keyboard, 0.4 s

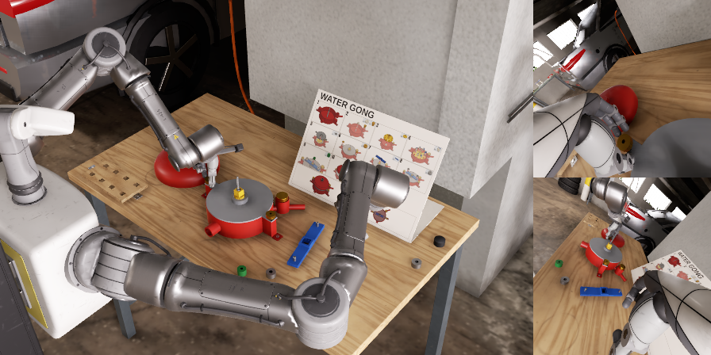R 164 1099 1180, 0 100 0, -43 0 90, 24, tips 15 23 122, 17 78 124, 7 47 80, -11 44 72. L -206 1193 1513, 0 100 0, 31 0 -95, 35, tips 14 -25 134, 26 -76 135, 7 -76 135, -11 -43 71. Base. Camera 1273, -2 62 78, 100 3 0

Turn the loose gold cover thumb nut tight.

L> x12 thumb 0 -2 0 index 0 4 0 middle 0 6 0
